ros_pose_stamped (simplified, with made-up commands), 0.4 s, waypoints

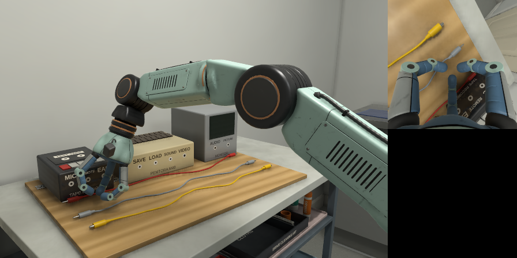R 619 234 926, -1 45 -89, 92 36 18, 21, tips 0 -19 133, 16 9 132, -16 9 132. Base. Camera -69 505 1256, 76 -61 -24, -63 -78 0
pose: {position: {x: 0.6189, y: 0.2335, z: 0.9258}, orientation: {x: -0.532, y: -0.815, z: -0.192, w: 0.128}}
gripper: {position: 0.0211}
thumb: {thumb_x: 0.0000, thumb_y: -0.0191, thumb_z: 0.1327}
index: {index_x: 0.0158, index_y: 0.0090, index_z: 0.1325}
middle: {middle_x: -0.0158, middle_y: 0.0090, middle_z: 0.1325}
base: {forward: 0.0000, left: 0.0000, turn_left: 0.000}

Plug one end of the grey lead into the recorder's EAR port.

pose: {position: {x: 0.6078, y: 0.2599, z: 0.9089}, orientation: {x: -0.531, y: -0.815, z: -0.191, w: 0.128}}
gripper: {position: 0.0215}
thumb: {thumb_x: 0.0000, thumb_y: -0.0193, thumb_z: 0.1328}
index: {index_x: 0.0160, index_y: 0.0092, index_z: 0.1326}
middle: {middle_x: -0.0161, middle_y: 0.0092, middle_z: 0.1326}
base: {forward: 0.0001, left: 0.0000, turn_left: 0.000}
